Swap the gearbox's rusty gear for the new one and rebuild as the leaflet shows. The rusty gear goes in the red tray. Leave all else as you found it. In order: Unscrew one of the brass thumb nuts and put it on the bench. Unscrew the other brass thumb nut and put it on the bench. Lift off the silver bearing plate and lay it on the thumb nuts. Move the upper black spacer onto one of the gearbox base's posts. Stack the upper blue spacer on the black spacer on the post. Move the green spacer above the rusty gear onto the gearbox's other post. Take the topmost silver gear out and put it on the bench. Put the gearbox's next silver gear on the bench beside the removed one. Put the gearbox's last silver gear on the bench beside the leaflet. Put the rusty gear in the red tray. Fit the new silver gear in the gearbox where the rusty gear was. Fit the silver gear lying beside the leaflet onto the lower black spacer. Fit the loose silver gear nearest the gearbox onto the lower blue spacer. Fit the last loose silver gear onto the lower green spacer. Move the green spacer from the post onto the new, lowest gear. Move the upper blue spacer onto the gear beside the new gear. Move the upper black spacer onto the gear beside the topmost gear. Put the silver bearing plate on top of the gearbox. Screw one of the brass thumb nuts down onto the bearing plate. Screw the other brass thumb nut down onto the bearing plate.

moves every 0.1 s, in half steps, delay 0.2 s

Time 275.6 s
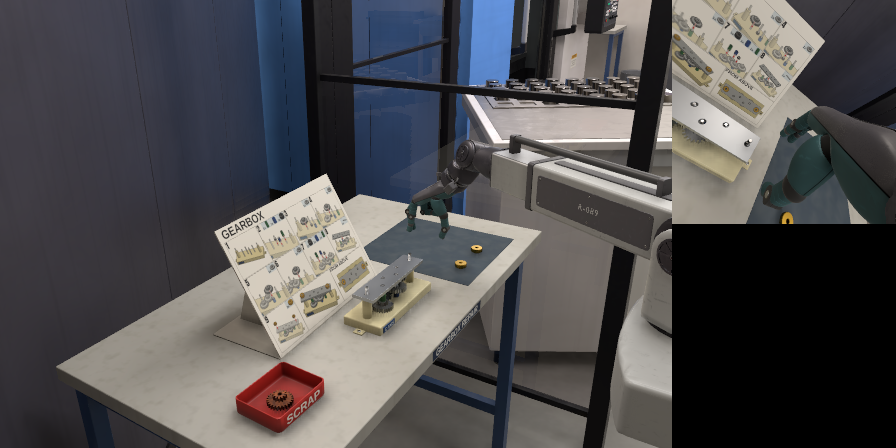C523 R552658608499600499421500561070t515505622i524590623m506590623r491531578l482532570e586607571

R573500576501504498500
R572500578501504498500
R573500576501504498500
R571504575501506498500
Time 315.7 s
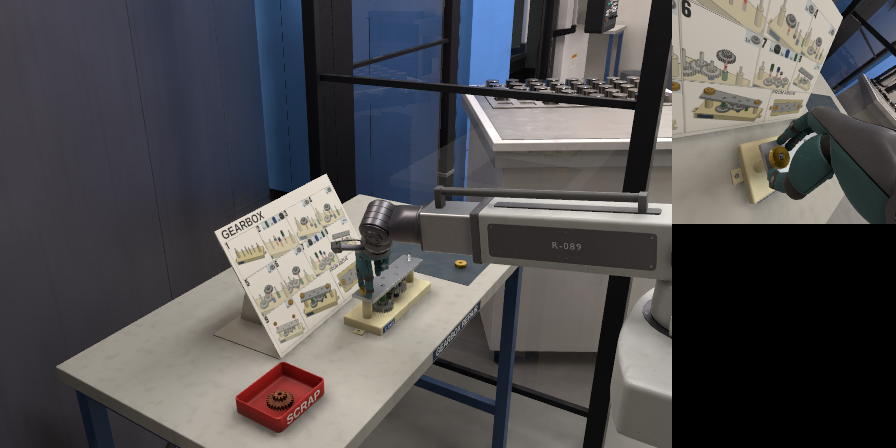C523 R511671559502600499480501598036t515522622i524573623m507573623r492530575l483531565e540617519

R501498505500396504500
R500498504498396503500
R498498503498392503500
R498498503498388503500
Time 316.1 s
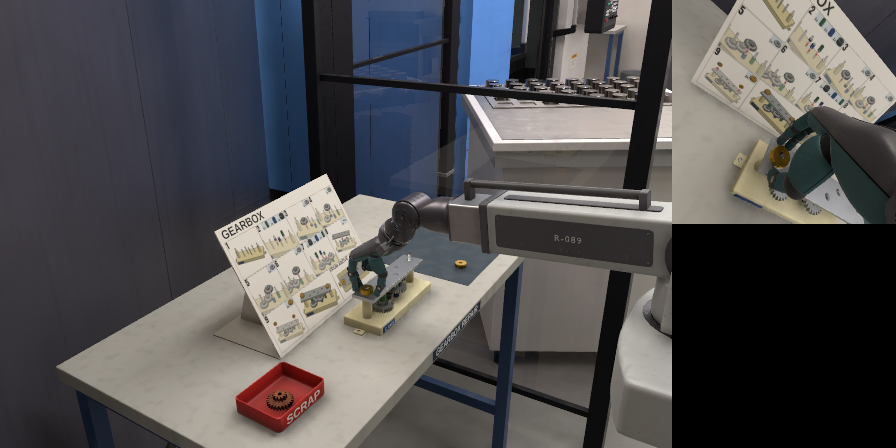C523 R511671558502600500417501555037t515522622i524573623m506574623r492531578l482532569e554617530

R498498503498384503500
R499500502497382501500
R499500502497384501500
R498498503496382500500
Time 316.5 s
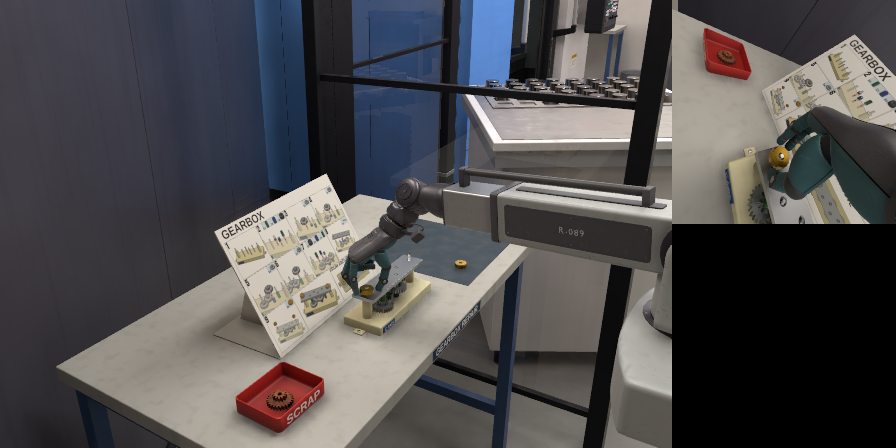C523 R511671559500600502403501477037t515522622i524573623m506574623r492531578l482532570e553618549

R498498503497384498500
R498498503498384499500
R499498502498398499500
R497498501497424498500
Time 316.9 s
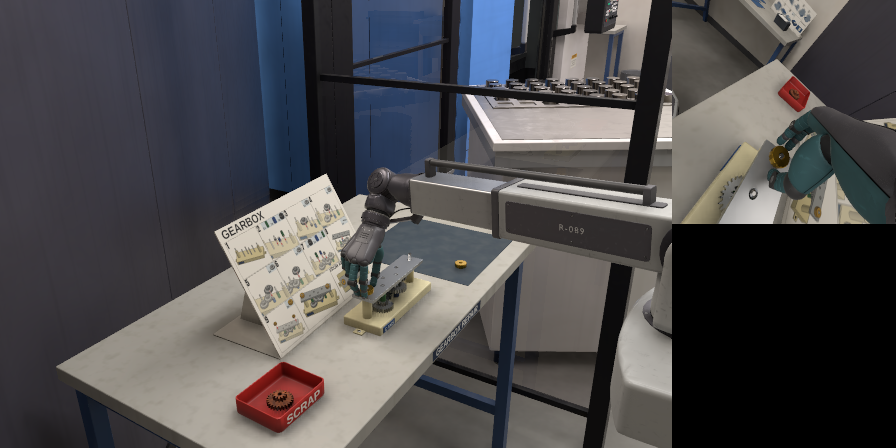C523 R511671559499600501453501412037t515522622i524573623m506574623r492531578l482532570e538618566

R497500501498452496500
hold
hold
hold
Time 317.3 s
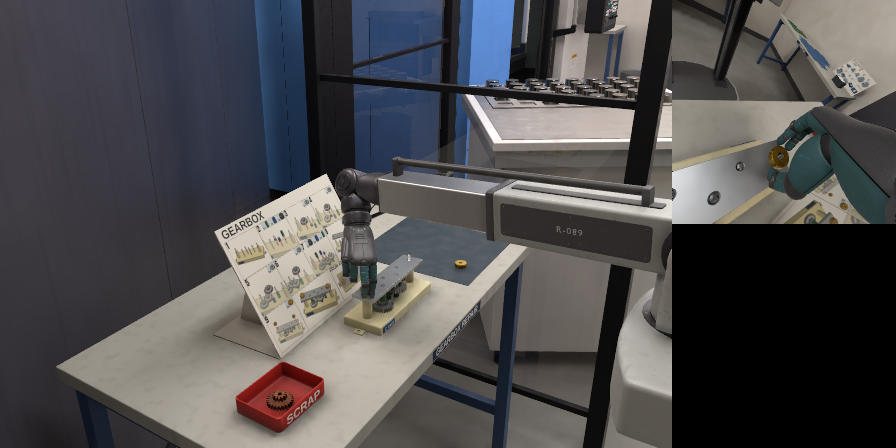C523 R511671559499600500509500400037t515522622i524573623m506574623r492531578l482532570e523618569

Rt500503500i500495500m500497500
R500500500500502500500t500505500i500494500m500496500
R500500500500504500500i500493500m500496500
R502500501500506500500t500504500i500493500m500496500
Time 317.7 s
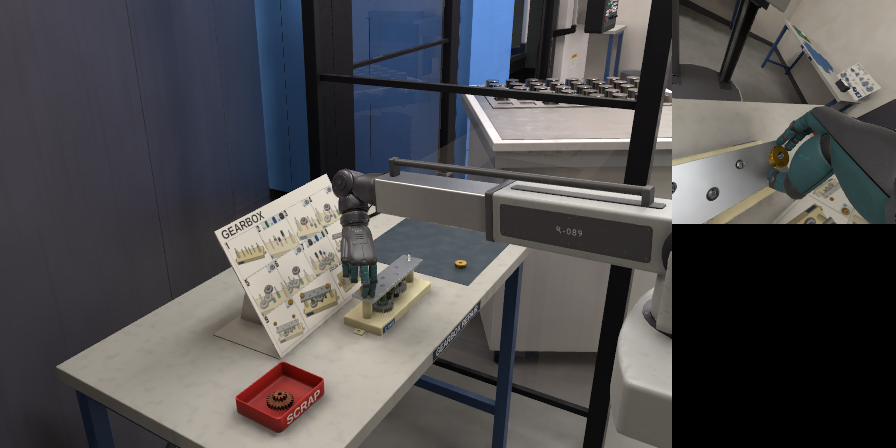C523 R511671559500600500510500401034t515523622i524571623m506572623r492531578l482532570e522618569

Rt500499500i500498500m500496500
R499500502500508500500m500496500
R499500502500528500500t501502499i500495499m500501500
R501500503500552500500t501509498i499492499m500497499r500500498
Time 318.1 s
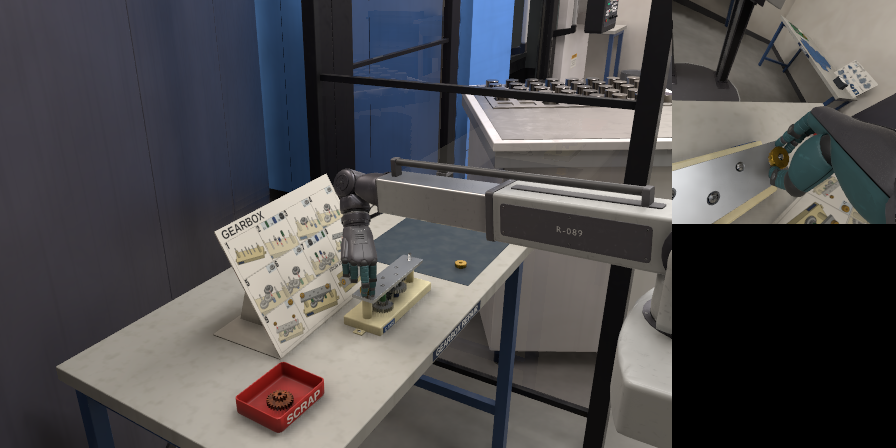C523 R511671559500600500507500400028t514525622i524567624m506568623r492531578l482532570e523618569

R501500503500580500500t502516496i498489498m500494498r500499496l501499497
R501500503500602500500t502517495i498488497m500492497
R499500502501614503500t503517495i498487497m499491497r500499496l502499496
R499500502501616503500r500499496l502500496
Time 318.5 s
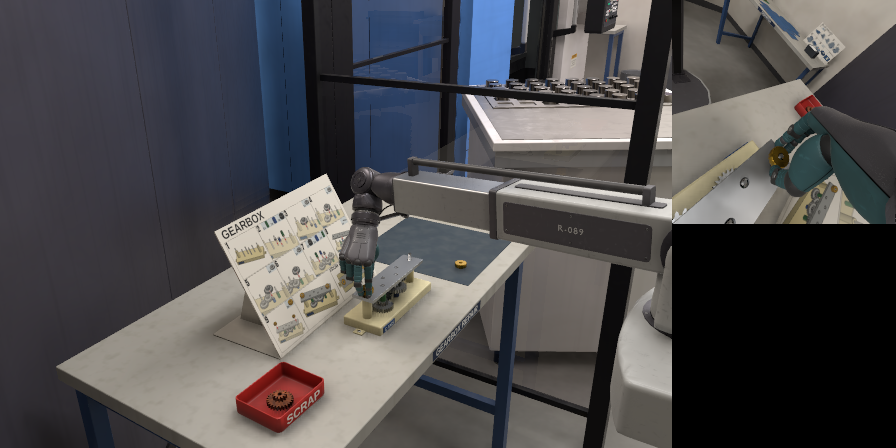C523 R511671559501600500462500407025t514527622i524566623m507568623r492531576l482531568e532618568

R500500500502616501500r500499496l502500496
R501500503500616500500t502518494r500499496l501499496
R501500503502618501500r500499496l500499496
R502500501502616501500
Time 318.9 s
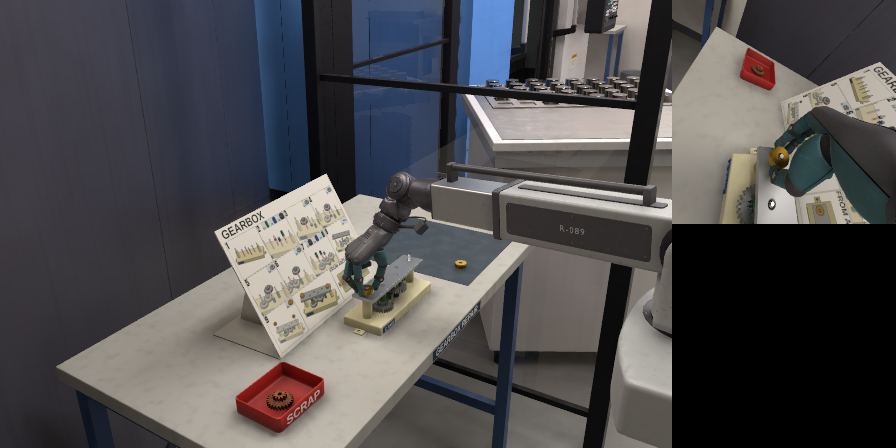C523 R511671559501600500406501467024t514527622i525566623m506567622r492529572l484531563e550618556

R500500500502610501500r500499496l500500498
R500502500503604499500r500499496l500501498
R500502500503600499500
R499500502503600499500t504517495i497487497r500500497l500501499
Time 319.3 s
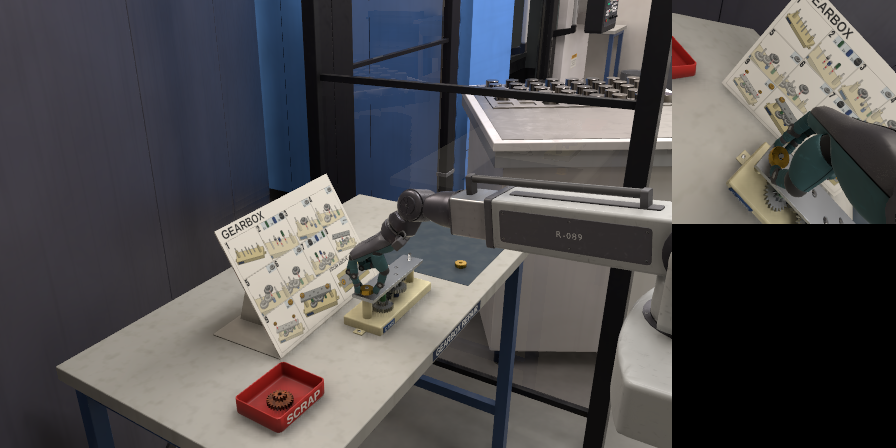C523 R511671559500600498412501547024t514527621i525566623m506567622r492528568l484530559e555617535

R499502502504604498500
R499502502502610497500
R499500502502614497500r500501498
R499500502502616497500
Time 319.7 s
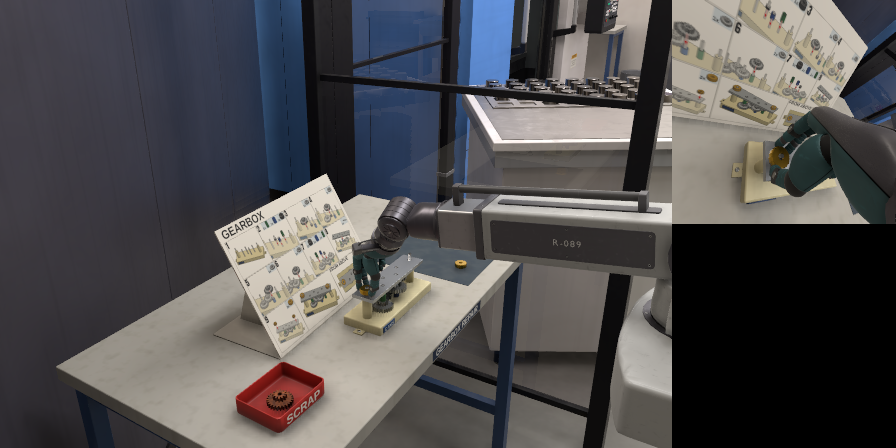C523 R511671559499600499468501595024t514527622i524566623m505567622r492528566l483531557e546617522

R499502502501618498500
R499500502499616497500
R499500502499616497500
R499500502498618496500
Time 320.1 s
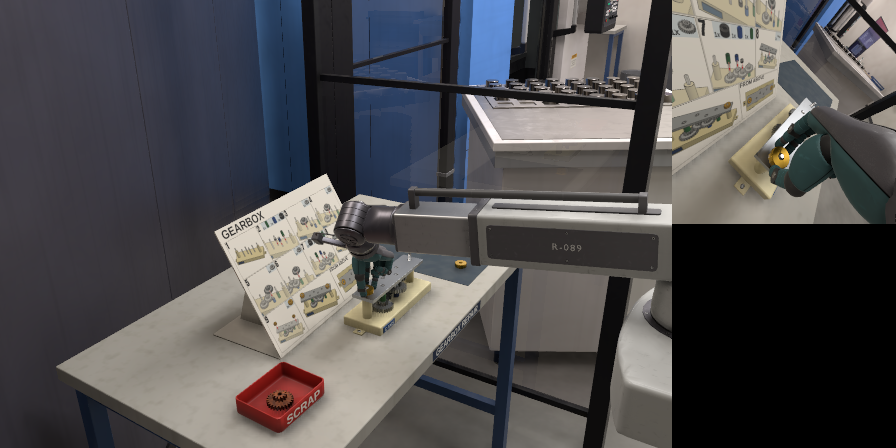C523 R511671559498600500549501587024t515527622i524566623m505566622r492529565l483531557e526618520

R499500502498606496500
R499500502498578496500
R499500502498548496500
R499500502498522499500
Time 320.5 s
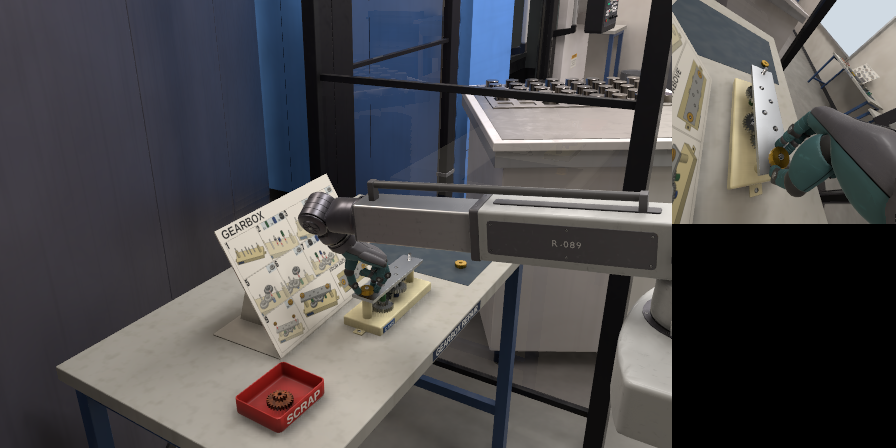C523 R511671559499600501596501527024t514527622i524566623m505566622r492529565l483531557e508618533

Rt502518494m501494498r500500498
hold
hold
Rt501510498i499493499m500496499r500500499
R499500502500498500500t500501500i500499500m499499500r500500501
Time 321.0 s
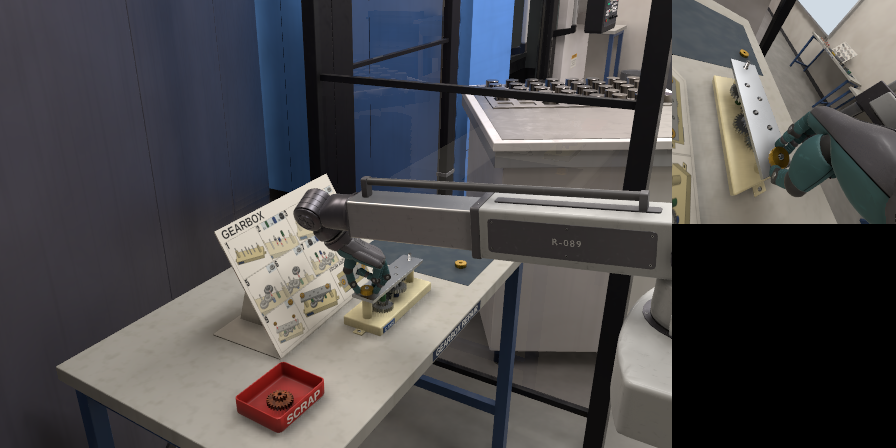C523 R511671559500600500599500512024t514527622i524566623m506567623r492529564l483531557e505618539

R499500502500496500500t500499500i500501500m499500500
R499500502500492500500m500501500
R499500502500472500500t500499500i500501500
R500500500500448500500t500499500m500501500r500500499
R502500501500420500500t500496499i500504499m500504499
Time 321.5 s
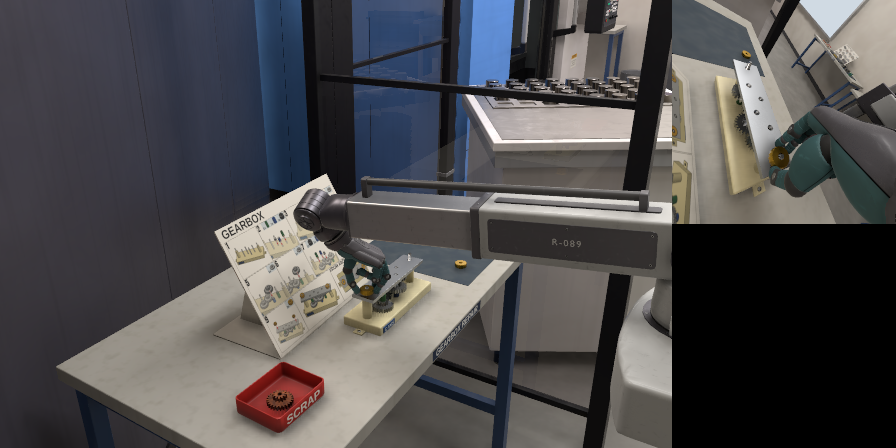C523 R511671559500600500599500515028t514525622i524568624m505568623r492529565l483531557e505618538

R502500501500398500500t501495500i499508499m500506500r499501504l500499504
R500500500500386500500t501497500i499506499m500504500r499501507l500500504
R500500500502384501500i500502500r499501505l499501509
R502498501502384501500r500501503l500501505
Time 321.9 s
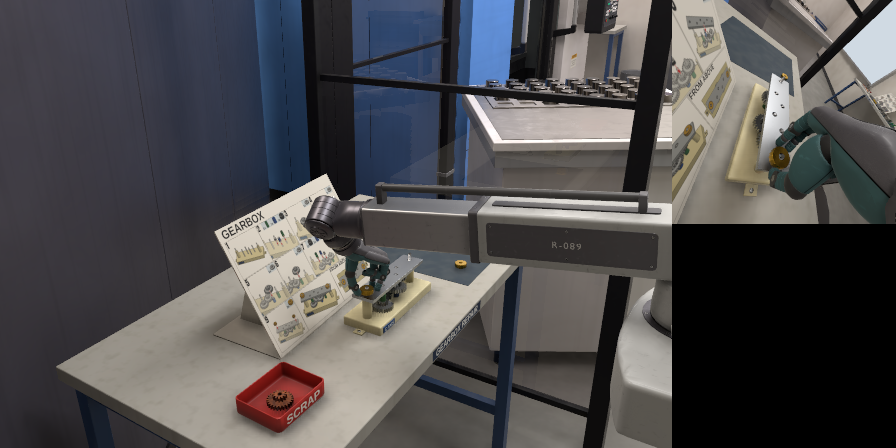C523 R511671559500600499577501564035t514522621i524572623m506572623r492529566l483531558e513618527

R502498501501384503500m501500500r500501503
R501500503501384503500t500501500r500501503l500501502
R502500501501384503500r500501503l500501502
R502500501501388503500r500501503l500501502
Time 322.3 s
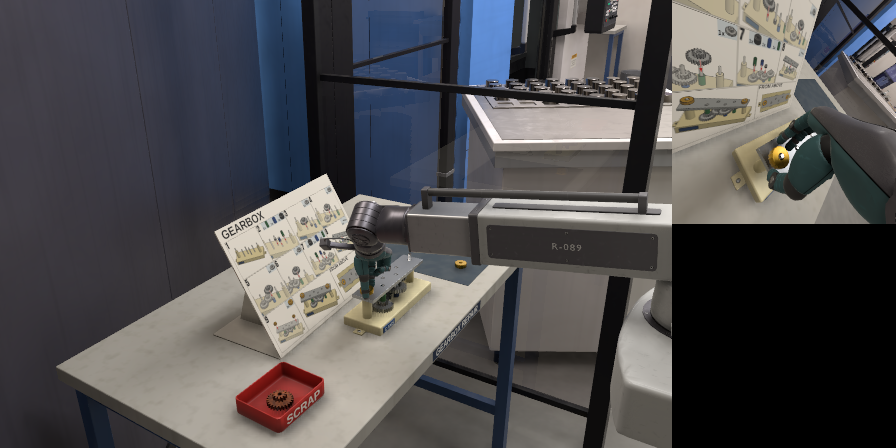C523 R511671559501600499503501600038t515521622i524574623m506574623r492530573l482531564e534618519

R501498503500394504500r500500503l500501505
R500498504500396504500
R500498504498396503500
R500500504498392503500l500500501
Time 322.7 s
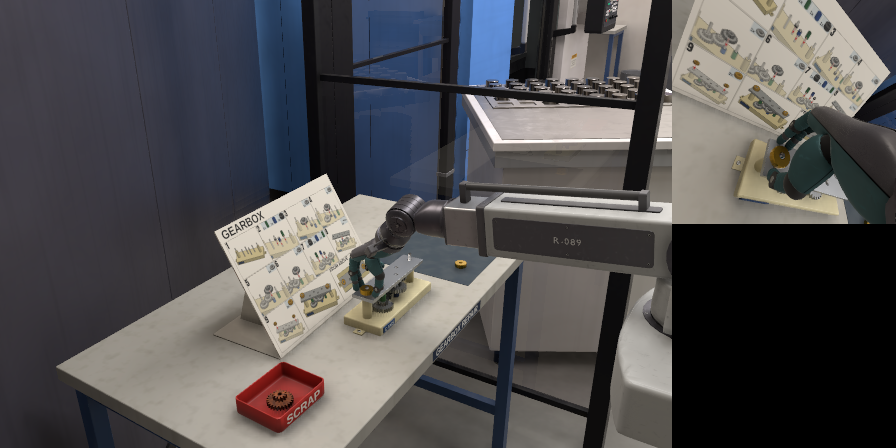C523 R511671558502600500429501571037t515522622i524574623m507574623r492531577l482532567e551617526

R498500503498388503500l500500501
R498498503498384503500
R499498502497384501500
R501498503497384501500
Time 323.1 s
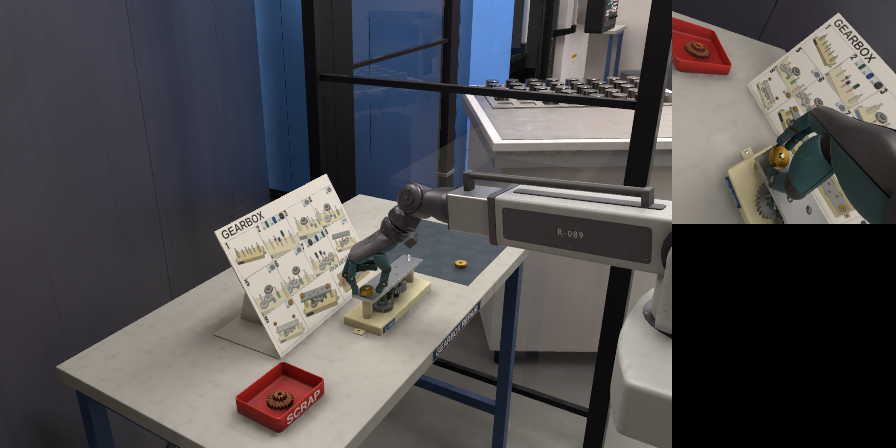C523 R511671559501600501400501500037t515522622i524574623m507574623r492531578l482533570e555618544

R499498502496384500500
R498498503497402498500
R498500503497428498500
R499500502497456498500
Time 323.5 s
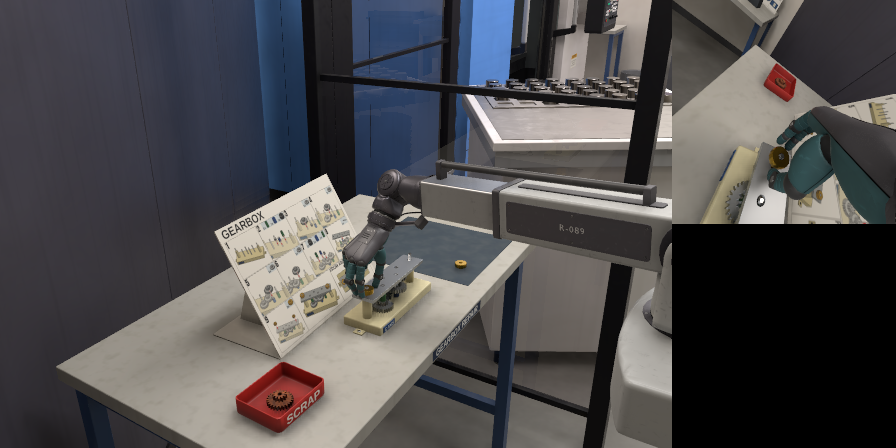C523 R511671558499600501434501425037t515522622i524574623m507574623r492531578l482532570e543618563

R499498502498482499500
hold
R502500501
hold
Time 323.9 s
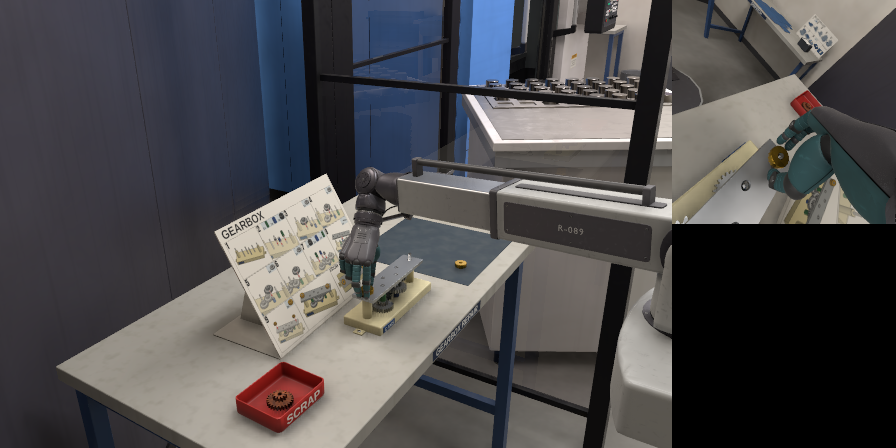C523 R511671559500600500465500406037t515522622i524574623m507574623r492531578l482532570e534618568

hold
Rt500502500i500497500m500498500
R499500502500502500500t500504500i500494500m500495500
R499500502500504500500t500504500i500494500
R500500500500506500500t500504500i500494500m500495500
Rt500504500i500499500m500495500
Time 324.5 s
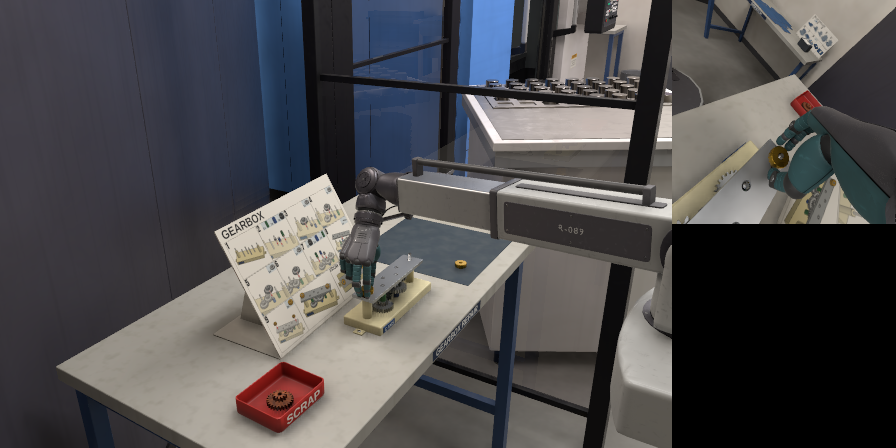C523 R511671559500600500464500407033t515523622i524571623m507572623r492531578l482532570e534618568

R499500502500508500500t500499500m500495500
R499500502500528500500t501504499i499495499m500498499
R501500503500552500500t501511497i499491499m499496498r500499497l501499497
R502500501500580500500t502515496i499490498m499494497r500499496
